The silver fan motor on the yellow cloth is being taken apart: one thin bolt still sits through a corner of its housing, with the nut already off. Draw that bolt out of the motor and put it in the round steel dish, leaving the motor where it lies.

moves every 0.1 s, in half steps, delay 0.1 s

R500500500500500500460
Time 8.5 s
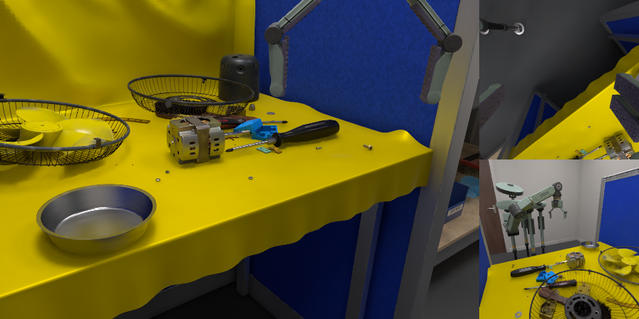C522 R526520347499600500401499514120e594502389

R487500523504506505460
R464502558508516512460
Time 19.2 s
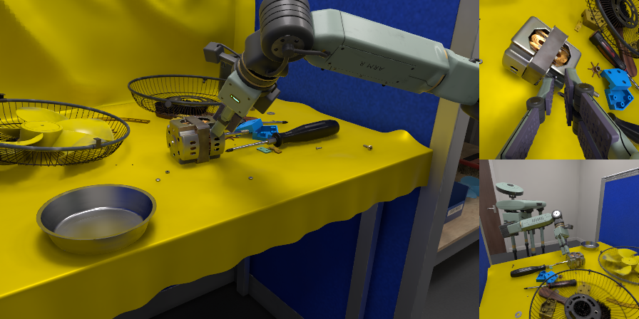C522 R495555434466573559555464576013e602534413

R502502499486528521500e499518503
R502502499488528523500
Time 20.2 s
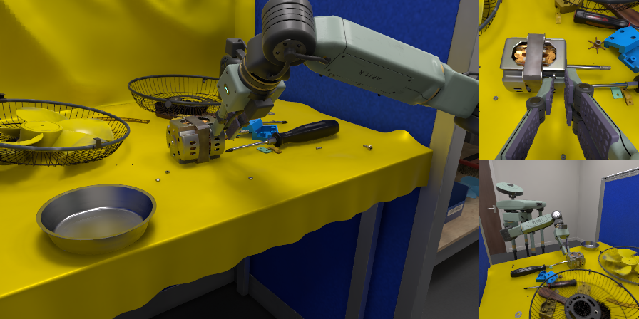C522 R495555433464571560586500551013e601540414

R500498500508496510495
R498500501
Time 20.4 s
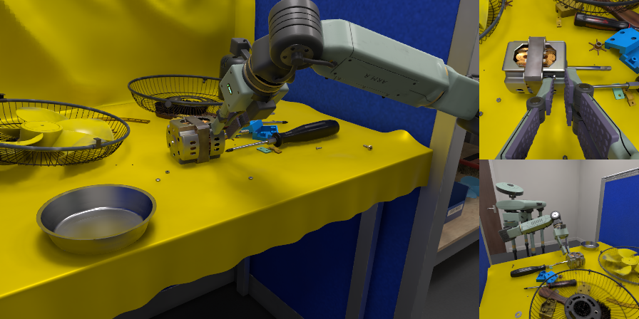C522 R495555433460568562585502552012e603541416

R496502499
R493502498
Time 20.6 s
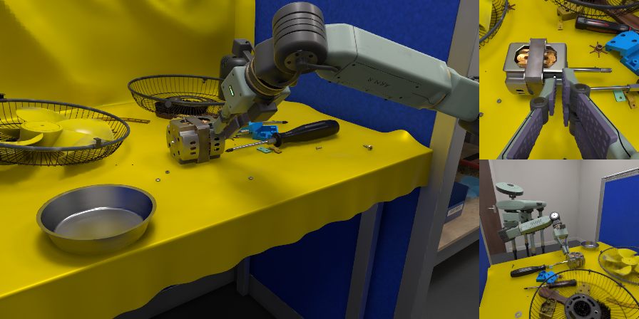C522 R495555433460568562585503553006e603541416

hold
R497500499
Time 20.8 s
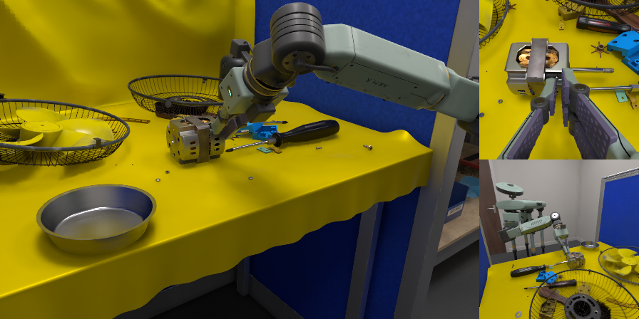C522 R494555433460568562585502553006e603541416

hold
hold
hold
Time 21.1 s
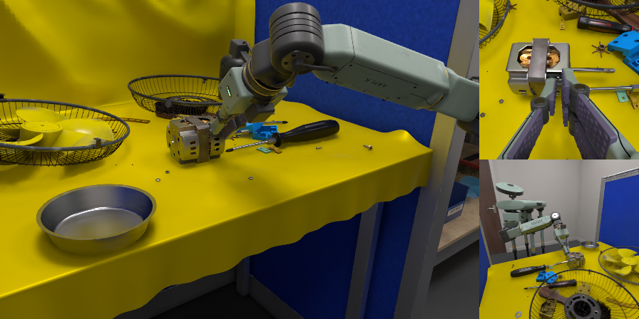C522 R494555433460568562585502553006e603541415

R499502503
R497502503
R497504503
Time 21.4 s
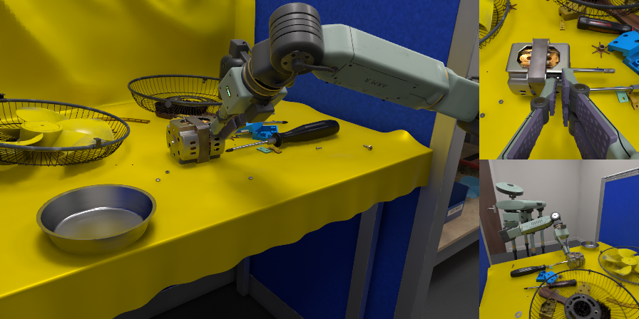C522 R494555433460568562585502553006e602541415

R499502503
hold
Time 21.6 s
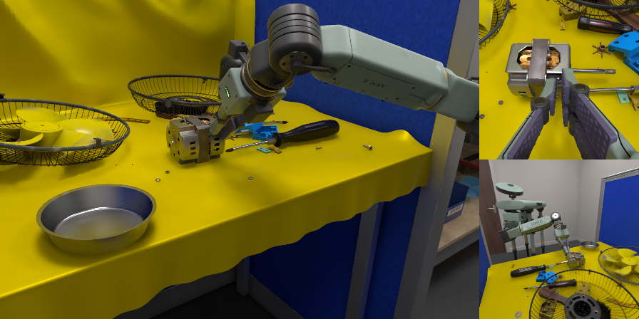C522 R494556434460568562585502553006e602541415

R501502502
hold
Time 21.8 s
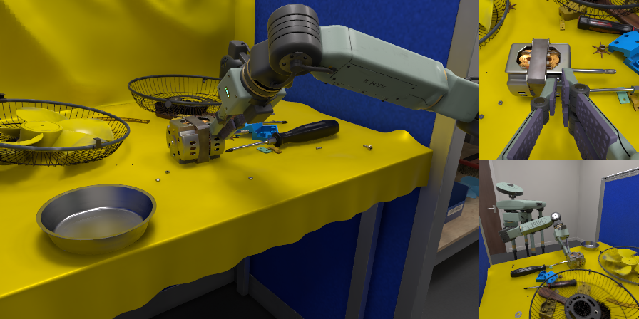C522 R494556434460568562585502553006e602541415

hold
hold
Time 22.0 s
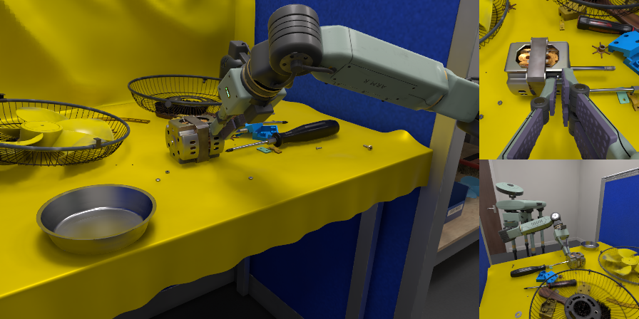C522 R494556434460568562585502553006e603541415

hold
R499496503494500496500
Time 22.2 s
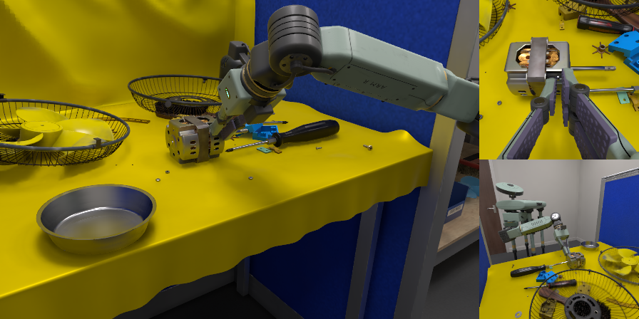C522 R494556434460568562585502553006e603541415

R499494503491498492500
R499494503494498494500
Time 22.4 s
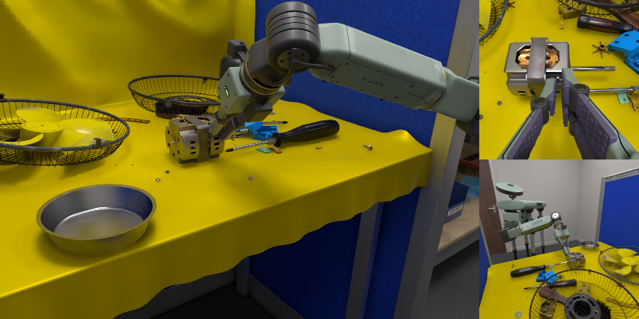C522 R494555434462571559585502553006e601540415

R499498503
hold
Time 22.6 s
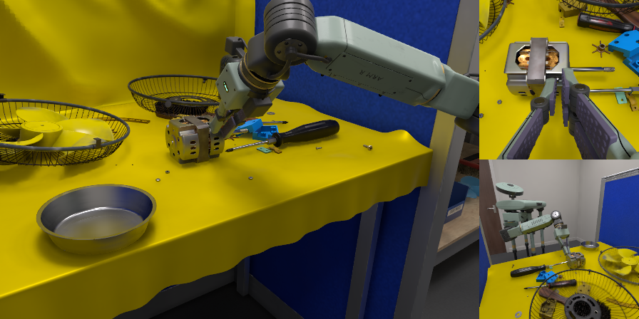C522 R494555435462572558585501553006e601540414

hold
hold
R498502501
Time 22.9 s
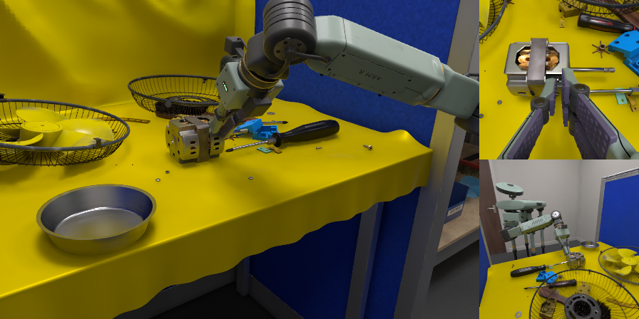C522 R493555435462572558585501553006e601540414

hold
R498502501
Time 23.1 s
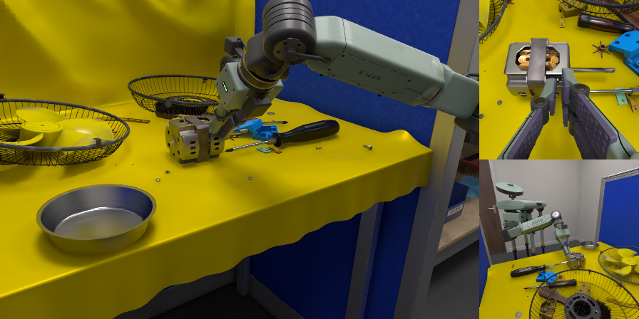C522 R493555435462572559585501553006e601540414

R498504501500500500494
hold
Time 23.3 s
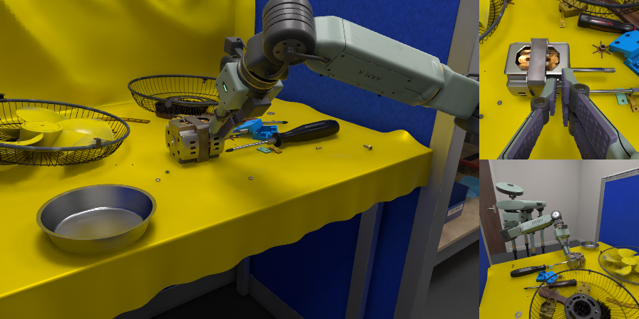C522 R493555435462572559585501553005e601540414

hold
hold
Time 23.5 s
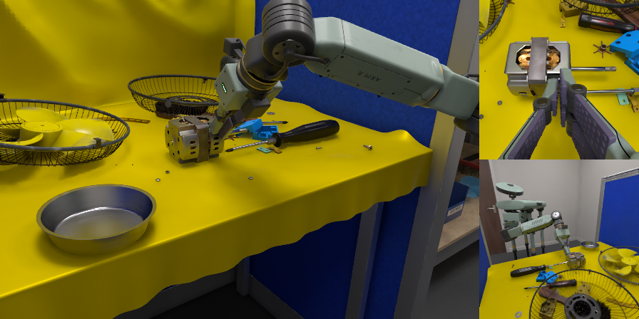C522 R493555435462572559585501553001e601540414

R501500502
hold
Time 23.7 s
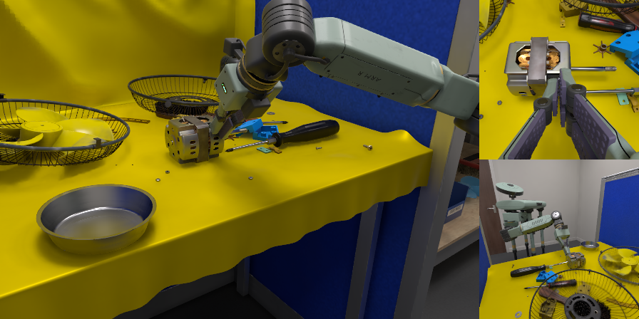C522 R493556435462572558585501553000e601540414

hold
hold
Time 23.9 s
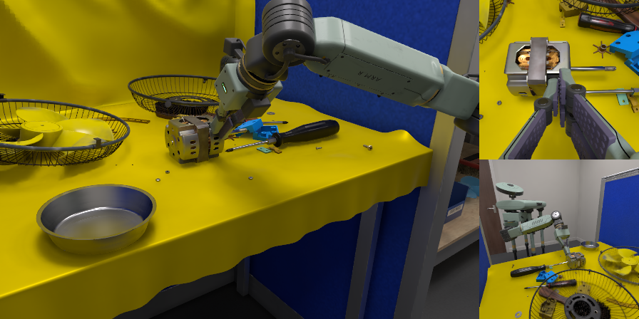C522 R493556435462572558585501553000e601540414

hold
hold
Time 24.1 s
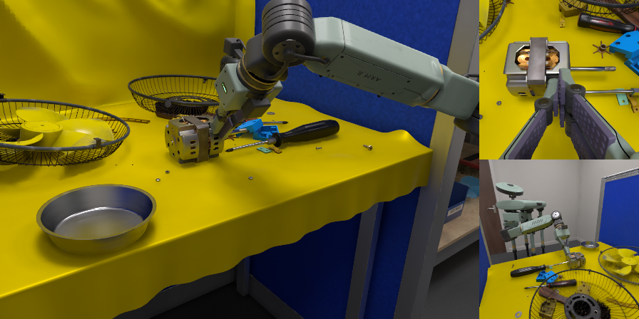C522 R493555435462572559585501553000e601540414

R500500500499498498500
R502498499
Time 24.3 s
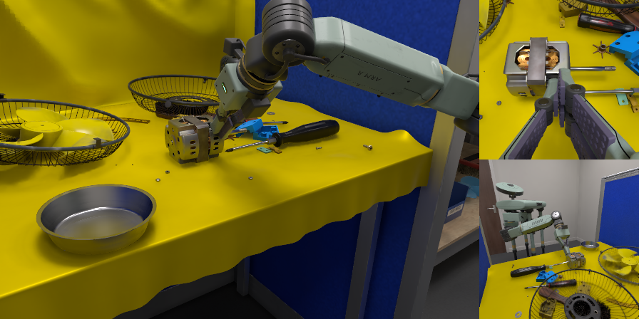C522 R493555435462572558584501554000e601540414

R503498501
R505500503
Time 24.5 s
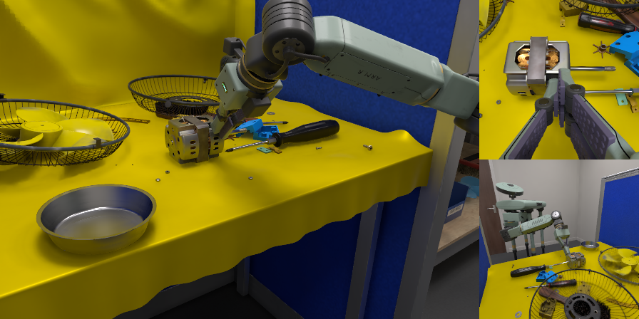C522 R493555435462572558584501554000e601540414

hold
R503500501
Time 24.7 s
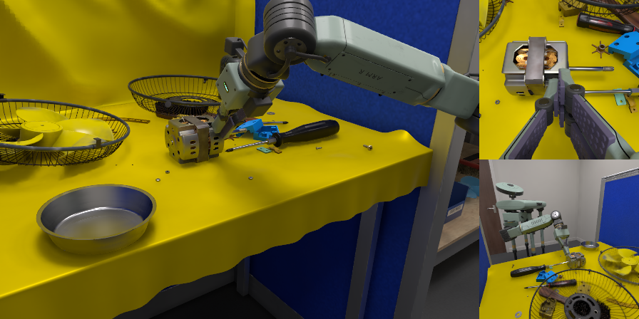C522 R494555435462572558584501554000e601540415

hold
hold
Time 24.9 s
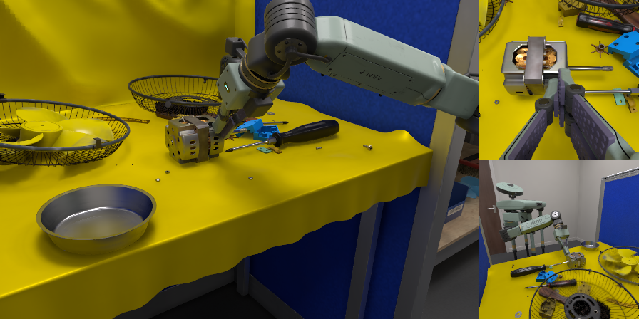C522 R494555435462572558584501554000e602540415

hold
hold
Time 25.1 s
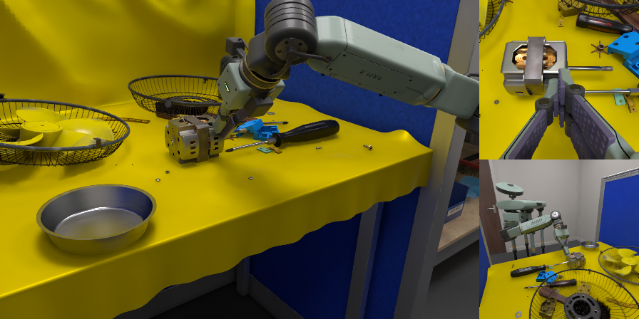C522 R494555435462572558584501554000e602540415

R503500501
R505500503
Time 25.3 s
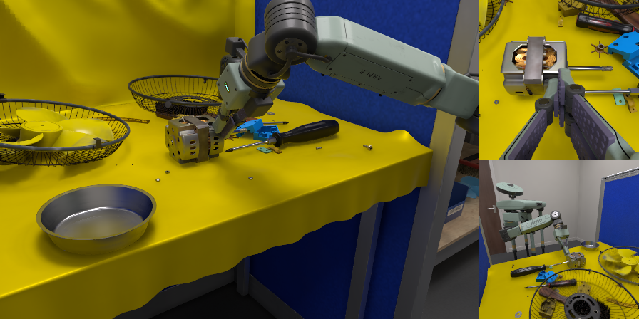C522 R494555435462572558584501554000e602540415

R508500504
R508500506
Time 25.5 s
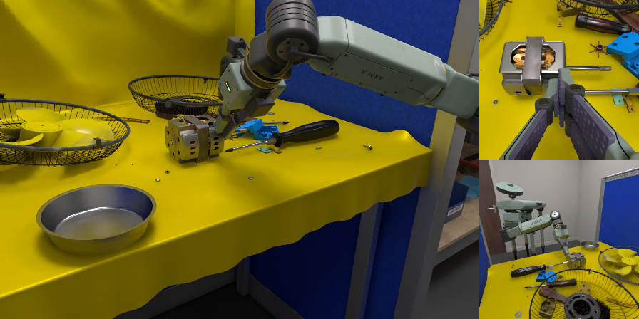C522 R495555436462572558584501554000e602540415

R511500507
R511500507
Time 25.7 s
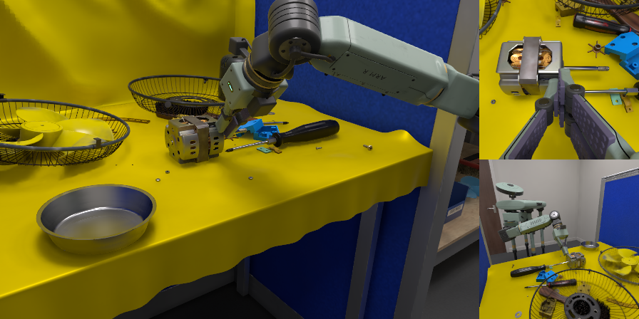C522 R496555437462572558584501554000e603540416

R510500505
R508500504
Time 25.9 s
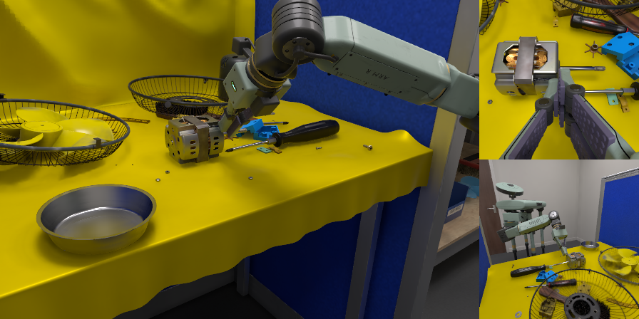C522 R497555437462572558584501554000e604540416

R508498504
R505496503
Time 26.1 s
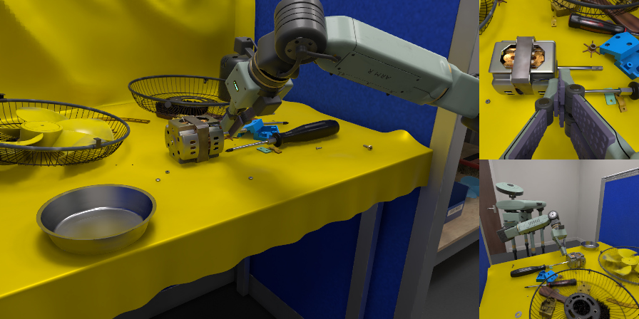C522 R498555437462572558584501554000e605540417

R506494498
R504494494
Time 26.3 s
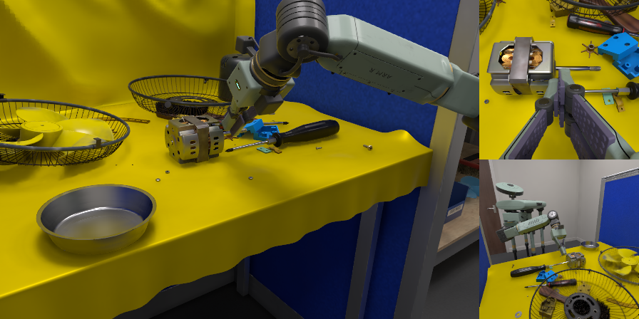C522 R498555437462572558584501554000e606540417

hold
hold
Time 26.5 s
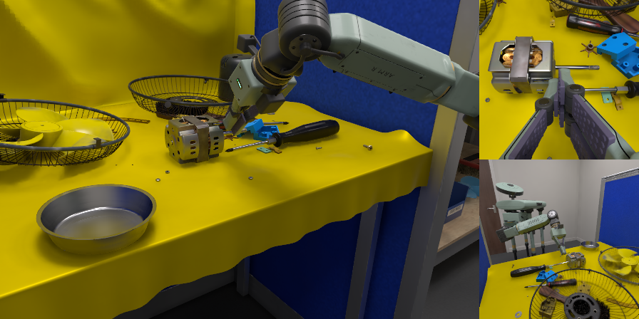C522 R499554437462572558584501554000e606540417

R500500500
hold
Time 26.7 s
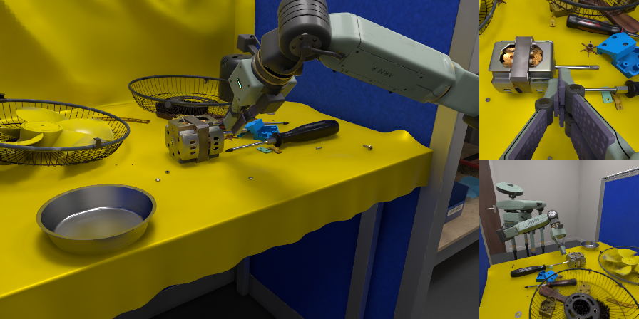C522 R499554437462572558584501554000e606540417

hold
hold
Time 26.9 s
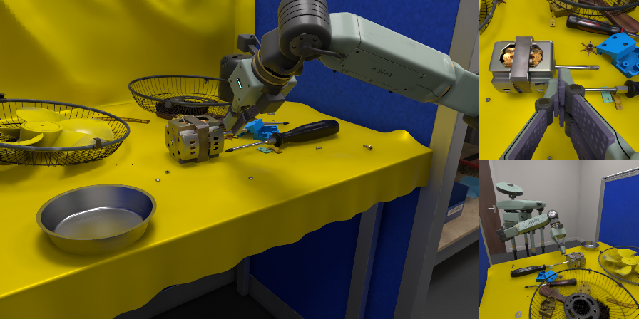C522 R499554437462572558584501554000e606540417

hold
hold
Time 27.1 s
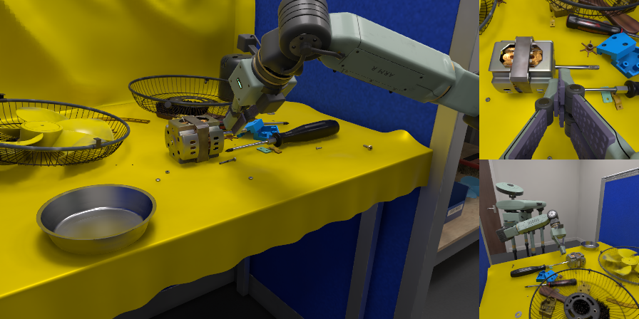C522 R499554437462572558584501554000e606540417

hold
hold
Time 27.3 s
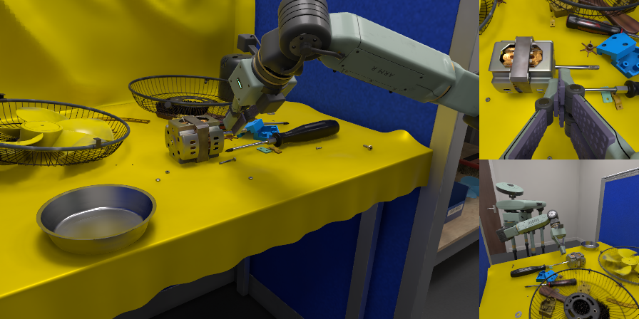C522 R499554437462572558584501554000e606540417

hold
hold
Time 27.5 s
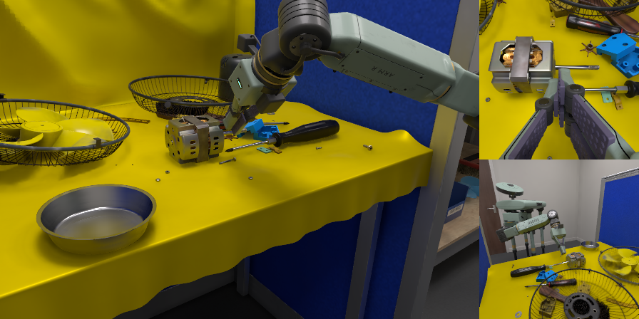C522 R499554437462572558584501554000e606540417

hold
hold
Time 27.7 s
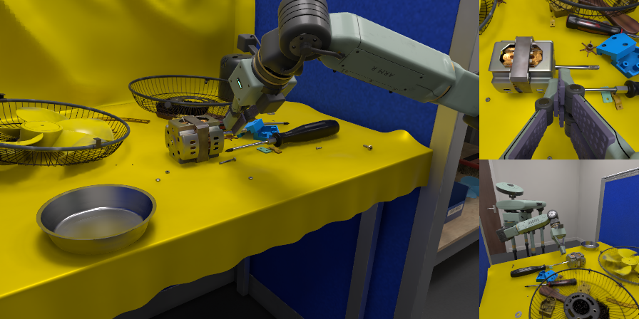C522 R499554437462572558584501554000e606540417

R501494491499496498500
R503490482499492496500
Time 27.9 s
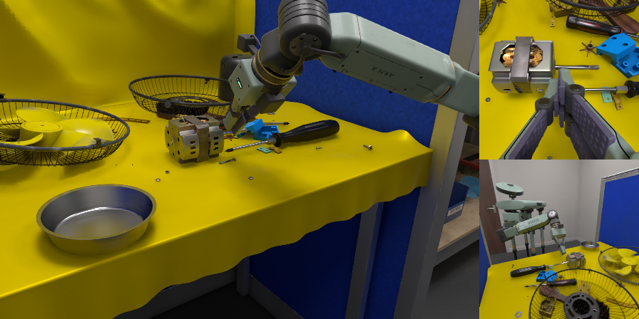C522 R499554436462572558584500555000e606540417

R501488479499492496500
hold
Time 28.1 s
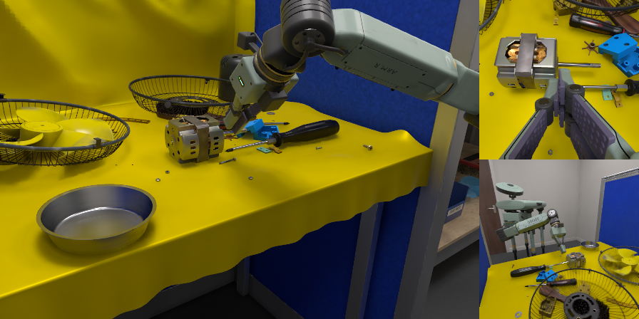C522 R499553434461573556582499557000e606539417

hold
R500500500
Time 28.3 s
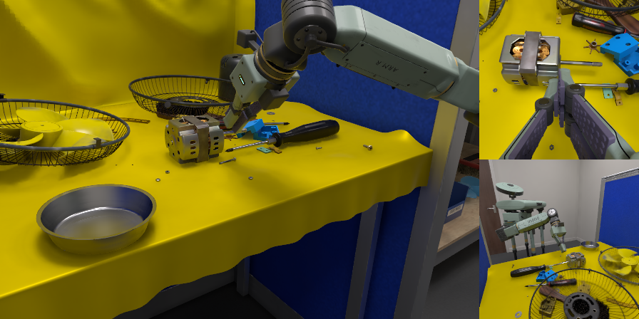C522 R499552434461573556582499558000e606539417

hold
hold
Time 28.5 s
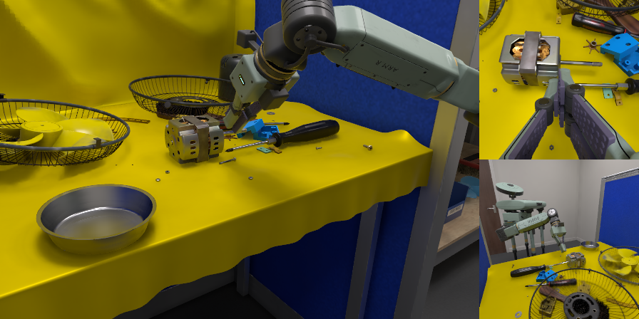C522 R499552433461573556582499558000e606539417

hold
hold
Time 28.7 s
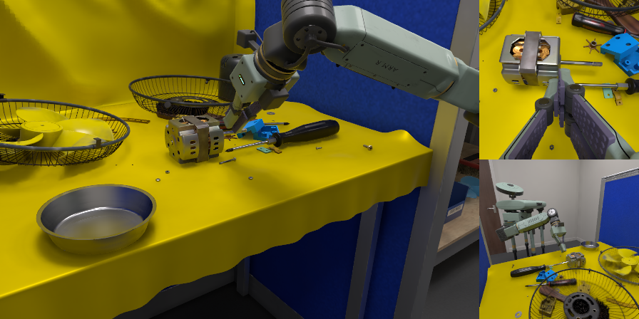C522 R499552433461573556582499558000e606538417

hold
hold
